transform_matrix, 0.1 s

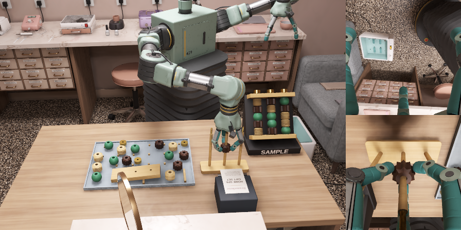R 583 -279 110, 0 0 -100, -92 -40 0, 34, tips 0 -25 146, 22 12 146, -21 13 146. L 351 286 339, 0 0 -100, 0 -100 0, 142, tips 0 82 147, 71 -41 147, -71 -41 147. Base. Camera 1208 -1007 859, -66 52 -54, 62 78 -2
right matrix: 0.399 -0.917 0.000 0.583 -0.917 -0.399 0.003 -0.279 -0.002 -0.001 -1.000 0.110; gripper: 0.034; thumb: 0.000 -0.025 0.146; index: 0.022 0.012 0.146; middle: -0.021 0.013 0.146
left matrix: 1.000 0.000 -0.002 0.351 0.000 -1.000 -0.001 0.286 -0.002 0.001 -1.000 0.339; gripper: 0.142; thumb: 0.000 0.082 0.147; index: 0.071 -0.041 0.147; middle: -0.071 -0.041 0.147
base: 0.000 0.000 0.000

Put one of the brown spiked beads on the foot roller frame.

right matrix: 0.397 -0.918 0.001 0.583 -0.918 -0.397 0.003 -0.279 -0.002 -0.002 -1.000 0.115; gripper: 0.042; thumb: 0.000 -0.030 0.146; index: 0.026 0.014 0.146; middle: -0.026 0.015 0.146
left matrix: 1.000 0.000 -0.001 0.351 0.000 -1.000 -0.001 0.286 -0.001 0.001 -1.000 0.339
